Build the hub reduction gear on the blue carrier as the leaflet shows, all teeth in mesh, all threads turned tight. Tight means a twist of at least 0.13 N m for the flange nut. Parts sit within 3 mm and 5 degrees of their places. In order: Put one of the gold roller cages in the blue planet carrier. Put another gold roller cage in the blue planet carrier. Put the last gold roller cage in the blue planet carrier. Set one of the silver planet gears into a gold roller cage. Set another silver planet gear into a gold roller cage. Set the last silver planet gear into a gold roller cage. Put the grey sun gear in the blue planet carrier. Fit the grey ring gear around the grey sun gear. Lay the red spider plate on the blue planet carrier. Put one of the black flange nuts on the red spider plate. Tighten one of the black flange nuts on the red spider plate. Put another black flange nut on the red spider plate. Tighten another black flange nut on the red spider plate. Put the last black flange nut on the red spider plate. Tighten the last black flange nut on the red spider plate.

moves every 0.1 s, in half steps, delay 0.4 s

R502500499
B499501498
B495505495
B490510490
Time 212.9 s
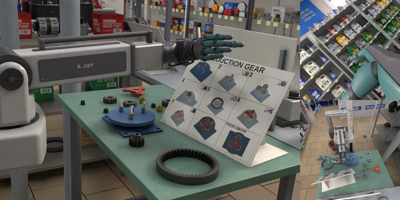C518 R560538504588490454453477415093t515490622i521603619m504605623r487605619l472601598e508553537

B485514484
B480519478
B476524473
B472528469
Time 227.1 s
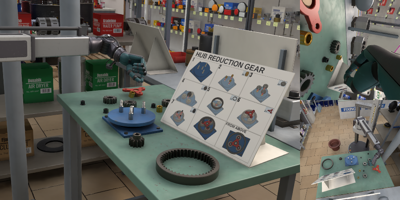C518 R494595612527556422595500532000t517542618i517553620m507532571r492528564l483531557e435563627

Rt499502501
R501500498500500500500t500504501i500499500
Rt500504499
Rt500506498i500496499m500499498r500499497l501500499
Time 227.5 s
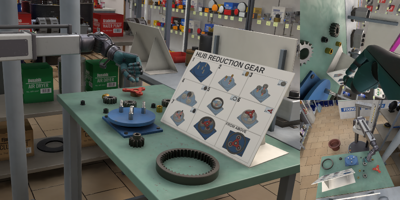C518 R489592597527556422595500532000t515538621i517555621m506535585r491531577l482531568e429559611

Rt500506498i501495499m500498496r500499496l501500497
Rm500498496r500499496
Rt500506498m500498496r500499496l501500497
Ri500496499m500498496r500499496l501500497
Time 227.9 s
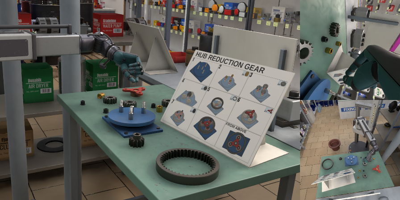C518 R489592597527556422595500532000t515540622i517553620m506536587r491532578l482532570e429559611

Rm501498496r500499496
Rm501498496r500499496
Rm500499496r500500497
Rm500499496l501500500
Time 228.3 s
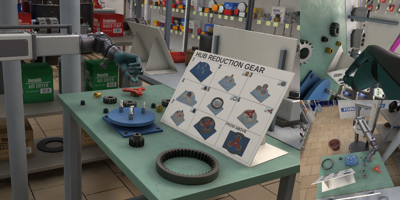C518 R489592597527556422595500532000t516540622i518551620m506535584r491530574l482532566e429559611

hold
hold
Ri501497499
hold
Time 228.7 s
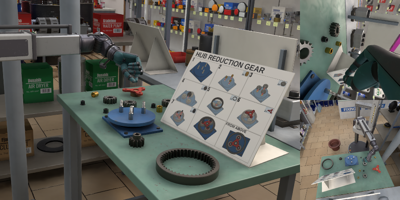C518 R489592597527556422595500532000t516540622i517551620m506535581r492530571l482531564e429560611

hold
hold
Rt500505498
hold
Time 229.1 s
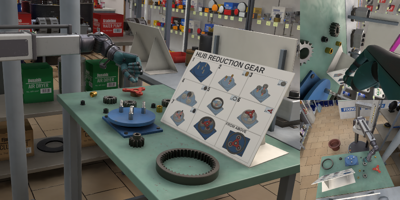C518 R489592597527556422595500532000t516540622i518551620m506534580r492530571l483531563e429559611

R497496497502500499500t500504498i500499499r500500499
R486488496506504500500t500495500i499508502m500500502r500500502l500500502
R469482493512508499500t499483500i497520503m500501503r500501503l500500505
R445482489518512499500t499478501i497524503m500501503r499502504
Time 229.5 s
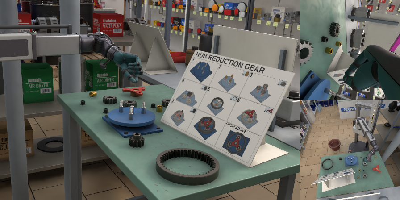C518 R489592597527556422595500532000t516540622i518551620m506534580r492530571l483531563e429559611

R427486486524514497500t499483500i498518501m500502506r500501503l500500504
R420490484528516496500r500501503l500501502
R420494484530518497500m500501503r500500502l500501502
R419496486530520497500i500501500l500501502
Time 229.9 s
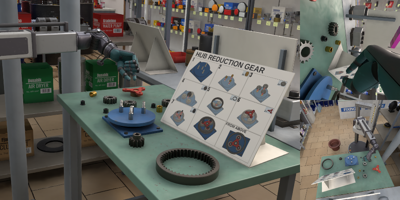C518 R484589596524561424596497528004t515531622i516564623m506535582r492530574l482531566e426557610

R421498492530520497500t501500500
R426498503531520499500
R432498516533520499500
R441498532530518497500
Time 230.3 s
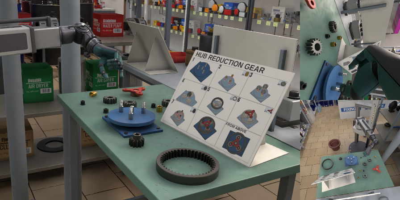C518 R468588594519574435598490517023t514518622i515577623m506536587r492532577l482532569e412552605

R453498545530518497500
R467498558530520497500
R479498564533520499500
R491500567533518499500
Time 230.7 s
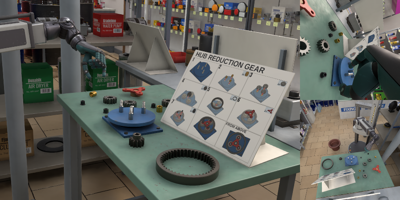C518 R449588597512588454599485497023t515518622i515578623m506536587r491531578l482532570e398548601

R496502570530518497500
R498508571530518497500
R499520567532518497500
R500536563532518497500
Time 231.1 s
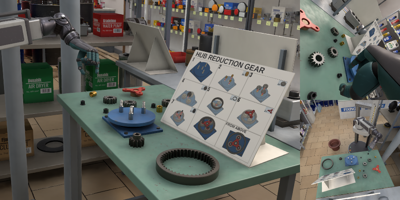C518 R442588611509596475597486480023t515518622i515578623m506536587r491531578l482532570e392545607

R499552554532518497500
R501564539530516497500
R499570525528514496500
R499566511524512497500
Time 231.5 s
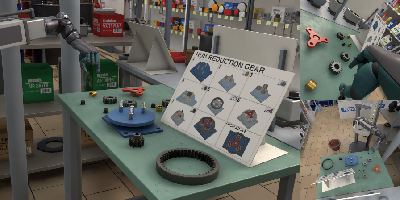C518 R441591628510599496592490463023t515518622i515578623m506536587r491531578l482532570e393546617

R501556504518510499500
R502542499512506499500
R501528498506504500500
R501514498
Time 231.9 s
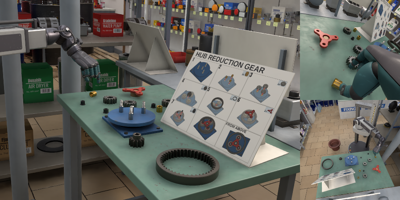C518 R441606637513598516587496451023t515518622i515578623m506536587r491531578l482532570e392556620

R501502498
hold
hold
R502512499t500502500i500498500
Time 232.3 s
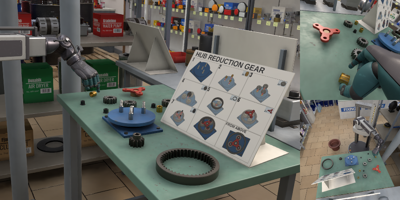C518 R441614637515596523584500446023t515518622i515578623m506536587r491531578l482532570e392564619

R502522499t500505500i500496500
R501522498i500496500
R501518498t500504500i500494500
R501510498t500504500i500494500
R501506498i500493500
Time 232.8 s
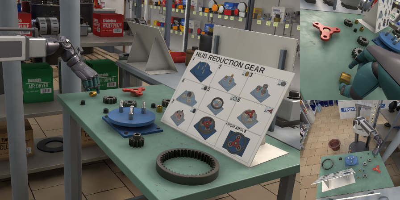C518 R441616637514596523584500446022t515519622i515577623m506536587r491531578l482532570e392566619

Rt499504500i500493499
Rt500504500i501494499
Rt500504500
Rt500501500i500503501
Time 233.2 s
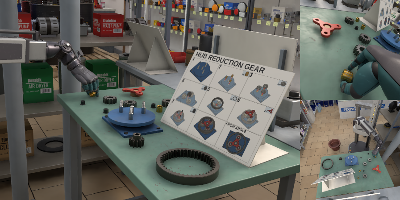C518 R441619637514596523584500446013t515525622i515570623m506536587r491531578l482532570e392569619

Rt500507498i500497500m500499499r500499499l501500500
Rt501513495i501489497m500498496r500499496l501500497
Rt502517494i502483496l502499496
Rm500498496r500499496
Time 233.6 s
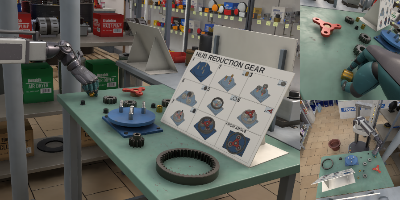C518 R441620637514596523584500446008t515527622i516564622m506536587r491531578l482532570e392569619

Rt502517494i503484496m500498496r500499496l502500496
Rm500498496r500499496l501499496
Rm500499496r500499496l501499496
Rm500499496r500499496l501499496
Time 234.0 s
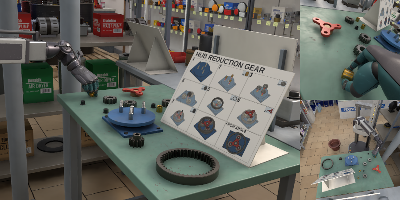C518 R441620637514596523584500446004t515530621i515564622m506535583r492531575l483531567e392569619

Rm500499496r500499496
Rm500499496r500499496l501500498
R501496498m500499496r500499496l500501498
R501492498
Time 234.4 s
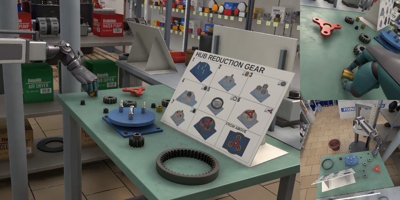C518 R441620637514596523584500446003t515530621i517564623m506533579r492529571l483530562e392569619

R501480498i501484496m500500497r500500497l500501499
R501468498
R503448495
R505432490m500501498r500501497
R514422475
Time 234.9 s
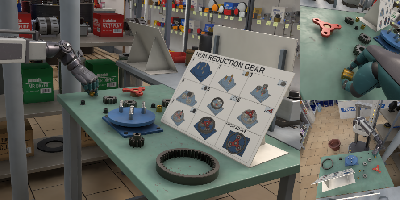C518 R441619637514596523584500446002t515530621i517564623m507531573r492528567l483530558e392569619

R523418458
R531434437
R539452422
R539474422490498503500
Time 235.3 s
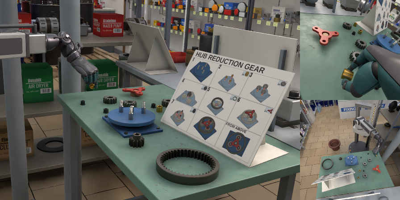C518 R442608637514596523584500446002t515530621i516563622m507532571r492528565l483531557e392560618

R537490433480494504500
R534496444473494506500
R530498452469492509500
R527500457467492510500
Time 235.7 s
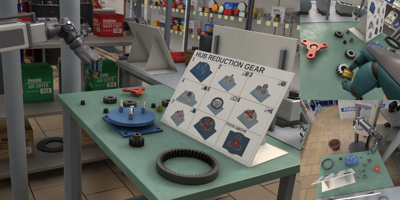C518 R448594624514596523584501446003t515530621i516563622m507532570r492529564l483531557e397548607

R525500459465492510500
R524500460465492510500
R522500462467490510500
R522500462467490510500
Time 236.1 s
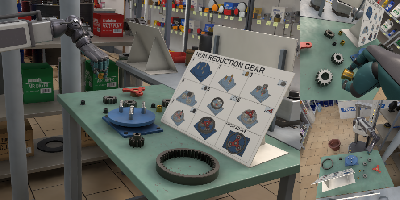C518 R455592611508600506587496452003t515530621i516563622m507532570r492529564l483531557e405546603

R523500464467492510500
R523502464467492510500
R523502464465490510500
R521502465465490510500
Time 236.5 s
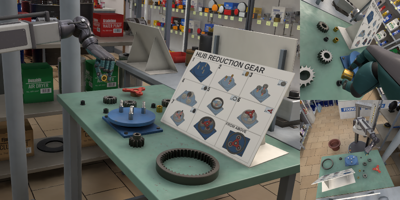C518 R460592601501598481591491460003t515530621i516563622m507532570r492529564l483531557e412547604

R521502465467492510500
R520502463467492510500
R520502463467490510500
R520504463467490510500
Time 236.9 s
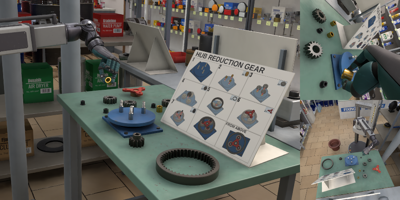C518 R464592593496590456594489469003t515530621i516563622m507532570r492529564l483531557e418550606

R522504462467492510500
R522504462467492510500
R522506460467490510500
R523508458467490510500
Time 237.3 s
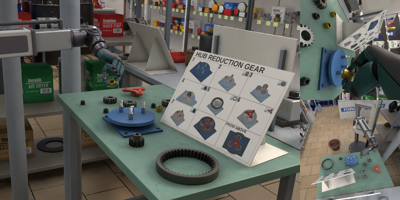C518 R468592584494576435597490479003t515530621i516563622m507532570r492529564l483531557e423555606

R522508456467490510500
R522512456467490510500
R521516458471492508500
R516520470479494506500
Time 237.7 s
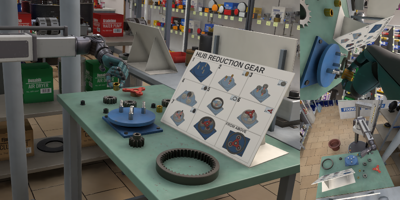C518 R473593575494557418599493488003t515530621i516563622m507532570r492529564l483531557e427562604

R509520481487496504500
R503512491492498502500
hold
R501500498
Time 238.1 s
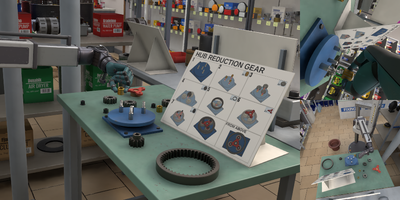C518 R478595566496535406600498495003t515530621i516563622m507532570r492529564l483531557e430571600

hold
R501500498501500498500
R499504496503500495500
R496506493503500491500
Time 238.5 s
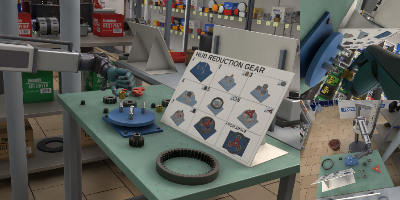C518 R479597563498528404600500497003t515530621i516563622m507532570r492529564l483531557e431575599

R496508493503500491500
R499510496t502516495
R501510498499500498500
R501510498
R499510498
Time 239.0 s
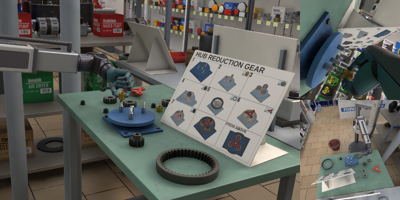C518 R479598563499530405600496497003t515530621i516563622m507532570r492529564l483531557e430576598

R499512498
R501512498
R501510498
R501510498
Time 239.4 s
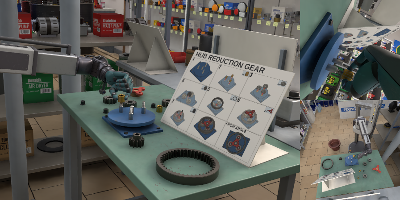C518 R478600563499530405600494497003t515529622i516563622m507532570r492529564l483531557e429579598

R502510499
R502512499
R501512498
R501512498
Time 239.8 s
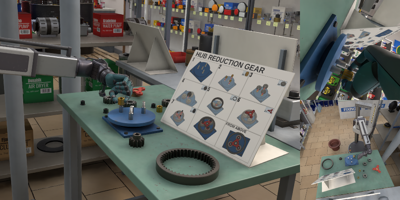C518 R478603562499530405600494497003t515529622i516563622m507532570r492529564l483531557e429581598

R501510498
R501510498
R499512498
R499512498
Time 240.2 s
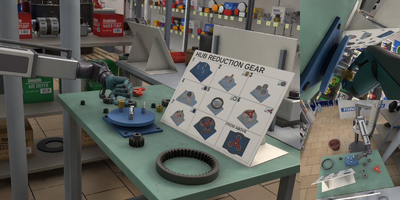C518 R478605563499530405600494497003t515529622i516563622m507532570r492529564l483531557e429583598

R501510498
R501510498
R501512498
R501510498
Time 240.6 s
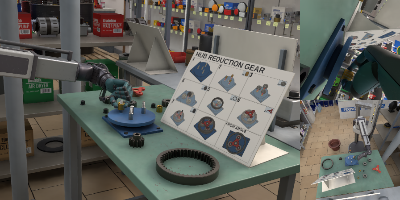C518 R478608563499530405600494497003t515529622i516563622m507532570r492529564l483531557e429585598

hold
hold
R501500498t502511497i501490498r500500499
R501496498t500503500i500498500r500500499l501500500
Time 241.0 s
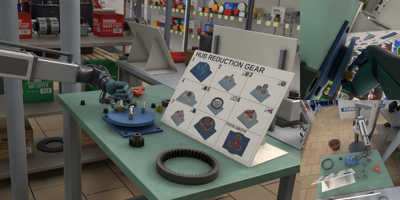C518 R478610563499530405600494497003t515529622i516563622m507532570r492529564l483531557e429587598

R501484498t500499500i500501500r499500500l499500500
R502472501r499500500l500500501
R516468518504496501500t500500499i500501500r500500499l500500501
R534470538507492502500t500500499i500501500r501500500l501500500
R552478558509490503500t500499499i499504500
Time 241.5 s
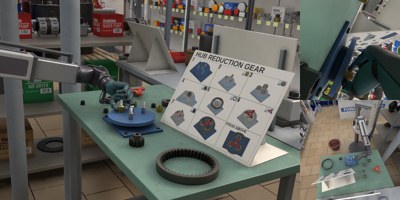C518 R478610563499530405600494497004t514528622i516563622m507532570r493529564l483531557e429587598

R564488569514488504500t500497499i499509500m500500505r500500503l500500502
R568494574516486506500t501492500i500511500m500501505r499501506l500500509
R568496574516486506500m500502511l500500506
R570498573516486504500t501497500m500501506l500501509
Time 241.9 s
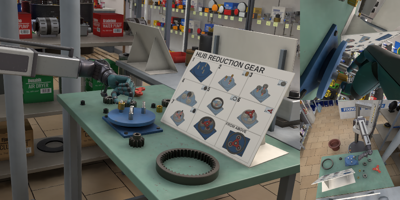C518 R482604567502533406600494500009t514524622i516564623m507533570r492529564l483531557e432581601

R570498569516484504500m500501504r499501503
R570504552514486504500m500501503r499501503l500501506
R566514535513488502500r500501503
R547532517511490503500m500501503r500501503
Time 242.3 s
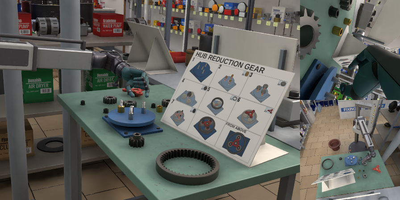C518 R496603584508543410600498508020t515519621i515575623m507533576r492530570l483531562e443575612

R524546505509492502500m500501503l500501502
R508546500506494500500m500501503r500500502l500501502
R501536498m499501503
R499518498502498501500m499501503
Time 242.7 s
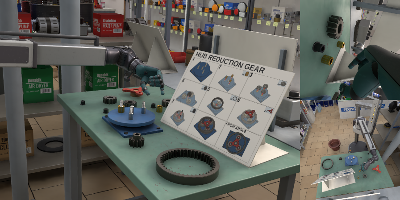C518 R511604596515552416598500517022t515518621i515576623m507535582r491531575l482531568e455572619

R499506498
hold
hold
R501510498i500499500
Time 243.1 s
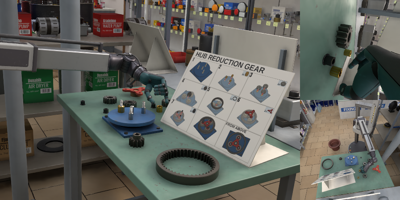C518 R515613597518555419598500521022t515518621i515576623m507536585r492532578l482532570e457578617

R499522496t500504500i500496500
R499522496
R501516498
R502510499t500503500i499498500
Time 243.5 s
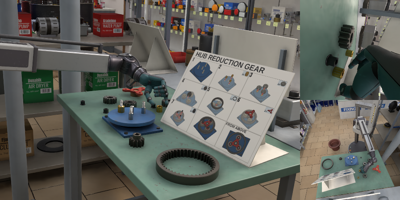C518 R515615597518556419598500522023t515518621i516577623m506536587r492531578l482532570e457579617

R501506498i499498500
R499504498t500503500i500497500
Rt500503500
Rt500503500i500497500
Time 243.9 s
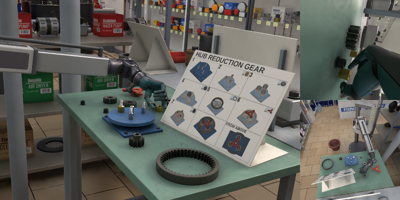C518 R514619597518556419598500522017t515522621i516573623m506536587r492531578l482532570e457582617

Rt500503500
Rt500503500i500498500
Rt500503501i500497500
Rt500503501
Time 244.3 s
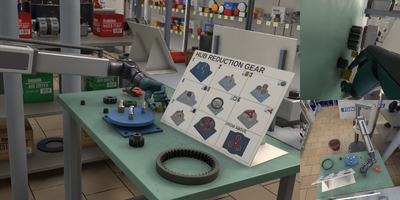C518 R514620597518556419598500522013t515525621i515570623m506536587r492531578l482532570e457583617

Rt499504500i500497500
Rt500501500i500499500
Rt501507498i501493499m500500499r500499498l501500499
Rt502514495i502486497m501498496r500499496l501499496
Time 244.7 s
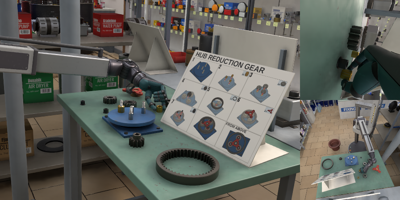C518 R514620597518556419598500522009t515528622i515568623m506536587r492531578l482532570e457583617

Rt502519493i503481495l502499496
Rm501498496r500499496l502499496
Rm500498496r500499496l502500496
Rt501512496i502489498m500498496r500499496l501499496
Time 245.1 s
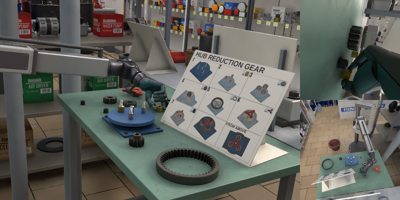C518 R514620597518556419598500522007t515529622i515566623m506536587r492531578l482532570e457583617

Rt500508498i500493499m500499496r500499496l501499496
Rt500507498m500499496r500499496l500499496
Rm500499496r500499496
Ri501493499m500499496r500499496l500501498
